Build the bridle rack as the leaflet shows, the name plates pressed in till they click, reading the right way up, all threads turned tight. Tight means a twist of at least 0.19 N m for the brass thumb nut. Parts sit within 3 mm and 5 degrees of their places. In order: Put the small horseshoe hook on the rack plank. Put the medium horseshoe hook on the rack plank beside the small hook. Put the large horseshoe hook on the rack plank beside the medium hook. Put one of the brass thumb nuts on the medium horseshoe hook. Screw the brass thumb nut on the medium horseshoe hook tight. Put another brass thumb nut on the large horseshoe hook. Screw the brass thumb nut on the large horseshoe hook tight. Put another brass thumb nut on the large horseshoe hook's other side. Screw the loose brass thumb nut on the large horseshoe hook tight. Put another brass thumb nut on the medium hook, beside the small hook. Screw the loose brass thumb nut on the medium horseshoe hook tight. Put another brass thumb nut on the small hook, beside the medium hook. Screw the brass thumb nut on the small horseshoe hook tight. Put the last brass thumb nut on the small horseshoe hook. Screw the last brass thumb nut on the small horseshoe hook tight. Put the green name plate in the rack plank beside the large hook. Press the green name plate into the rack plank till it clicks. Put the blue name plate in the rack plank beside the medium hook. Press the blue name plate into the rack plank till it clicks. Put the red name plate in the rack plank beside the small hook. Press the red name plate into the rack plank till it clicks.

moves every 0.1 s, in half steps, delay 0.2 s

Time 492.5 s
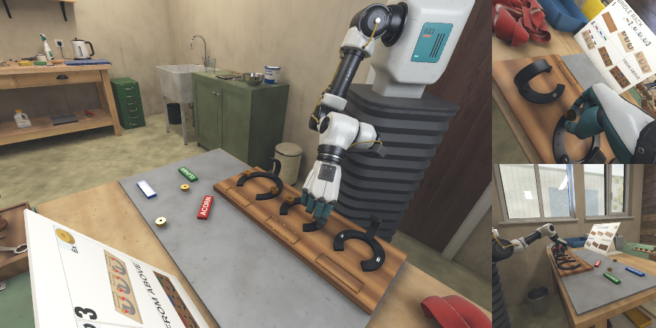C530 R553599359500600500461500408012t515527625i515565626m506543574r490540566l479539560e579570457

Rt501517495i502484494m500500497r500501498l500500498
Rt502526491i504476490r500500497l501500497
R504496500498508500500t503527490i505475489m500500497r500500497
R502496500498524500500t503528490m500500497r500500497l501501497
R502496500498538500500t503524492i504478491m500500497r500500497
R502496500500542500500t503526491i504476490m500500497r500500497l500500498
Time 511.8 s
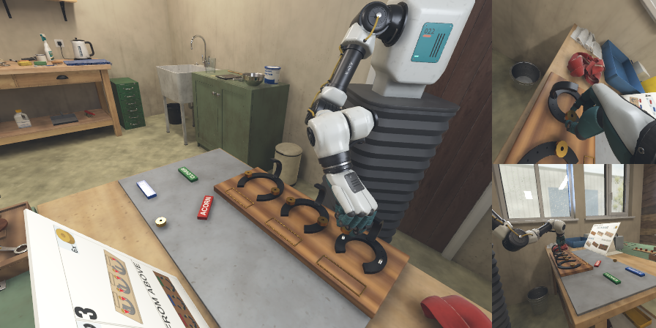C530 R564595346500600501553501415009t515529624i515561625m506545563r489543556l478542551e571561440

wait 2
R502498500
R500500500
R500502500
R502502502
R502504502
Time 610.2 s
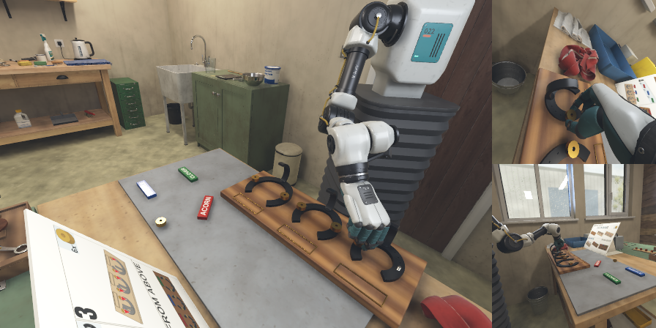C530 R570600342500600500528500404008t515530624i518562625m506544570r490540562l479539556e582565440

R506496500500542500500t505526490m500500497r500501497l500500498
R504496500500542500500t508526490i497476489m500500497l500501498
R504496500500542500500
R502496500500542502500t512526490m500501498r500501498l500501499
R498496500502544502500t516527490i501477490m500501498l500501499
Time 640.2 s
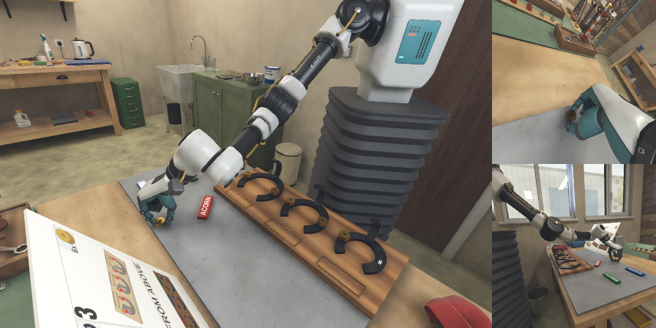C530 R453606359500600500400500505010t515528624i516563625m507543574r490540565l479540559e528550422

R512448497500496502500t503516496m500500497r500500497l501501498
R539426484500482502500t503513497i502487496m500500497r500500497l500500498
R574416468500466500500t502507499i501493498m500500497r500500497l500500498
R602414453500454500500t501508498i501492498m500500497l500500498
R615416446500448500500t501511497i501490497m500500497r500501498l500501498
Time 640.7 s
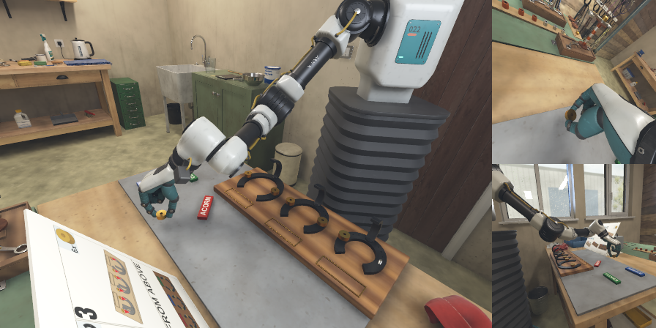C530 R457597357499600500400499499009t515529624i515563625m507544568r490540560l479540554e527550425

R613426447500450498500t501513497i501489497m500500497r500501498l500501498
R600434453500454498500t502514496i502487496m500501498
R574452464500466498500t502516495i502485495m500501498r499501499l500501499
R549468476500478500500t502517495i503483494
R525482489500488500500r499501499
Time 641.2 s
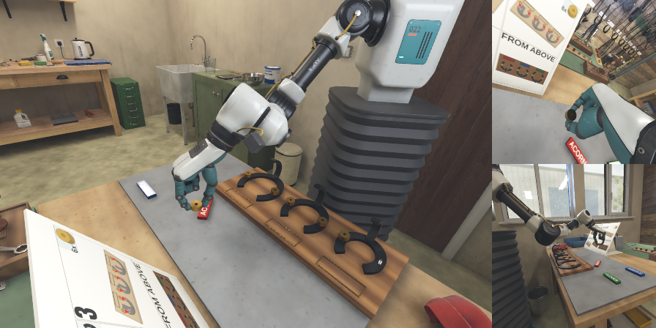C530 R481580345499600500408499461009t515529624i515563625m507544564r491541557l479541552e529554430

R512490497t502511497i502488496r500501499
Rt501507498i501493498r500502499
hold
Rr500501500
B499502501
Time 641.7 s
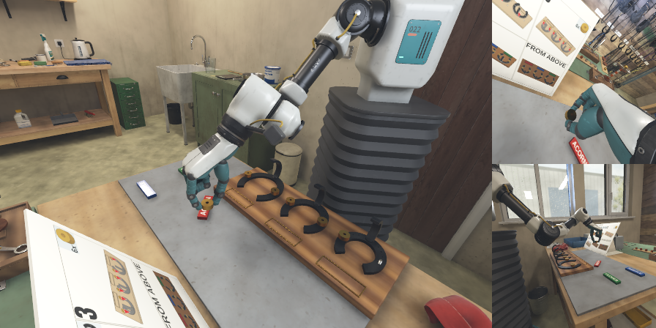C530 R486578343499600500411500454010t515529624i515563625m507545563r490543556l478542551e531555428

B495509506
B489520514
B482531522
B476539527
B473544530
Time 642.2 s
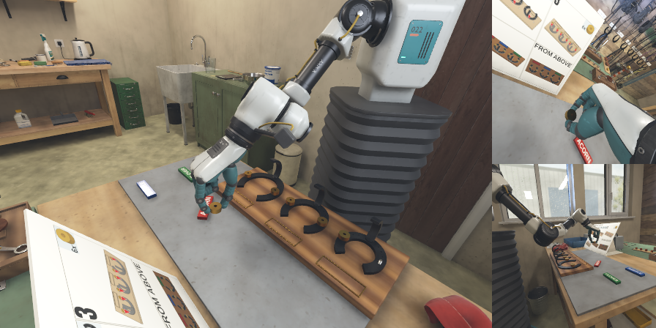C530 R493578341500600500412500452010t515529624i515563625m507545563r490543556l478542551e535555428

B472546532
B473545531
B476540528
B481532523
B487522516
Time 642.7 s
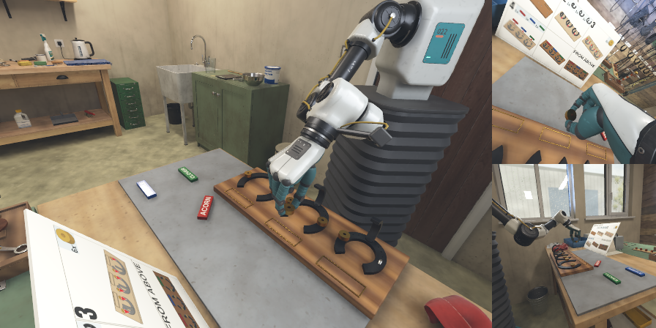C530 R530577341499600500418499443010t515529624i515563625m507545563r490543556l478542551e561555431

B493512508
hold
hold
hold
hold
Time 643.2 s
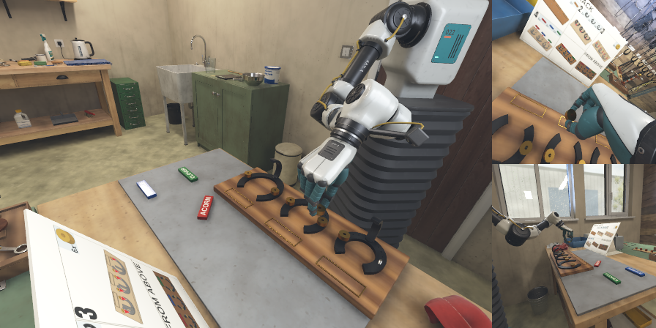C530 R543577342499600500420499440010t515529624i515563625m507545563r490543556l478542551e572555433

hold
hold
hold
hold
hold
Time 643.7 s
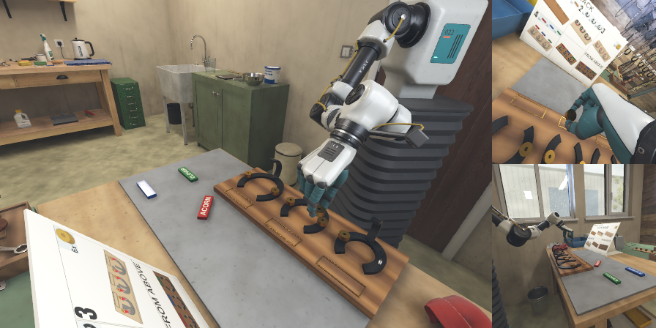C530 R542577341499600500420499440010t515529624i515563625m507545563r490543556l478542551e572555433

hold
hold
R524498495500490500500
R551500488500480500500
R589504476500462500500
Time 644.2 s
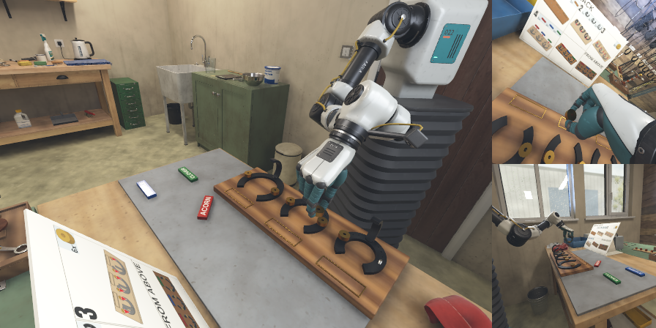C530 R542578341500600500420500440010t515529624i515563625m507545563r490543556l478542551e572555433

R618508466500450500500
R632520462500444500500
R626534464500446500500
R597548473500458500500
R563556483498472498500
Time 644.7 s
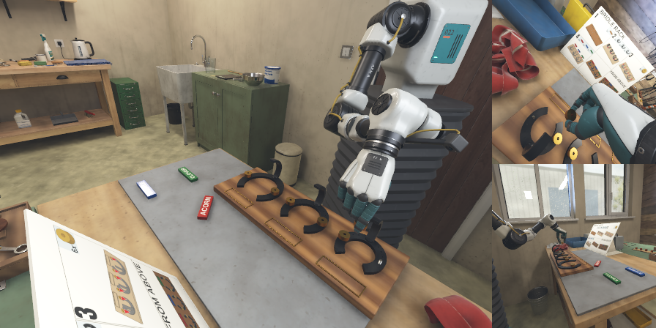C530 R565581335499600500445500416010t515529624i515563625m507545563r490543556l478542551e584560430

R530554493t501509498i501492498m500500501
R512544499498494498500
R504528502500498500500t502508498
R502516502
R504508502
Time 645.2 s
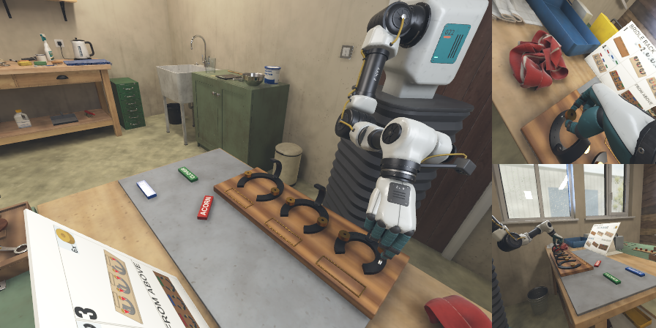C530 R576593331500600500461500408010t515529624i515564625m507545564r490543556l478542551e595564431

hold
R502500502
hold
hold
Rt500507498
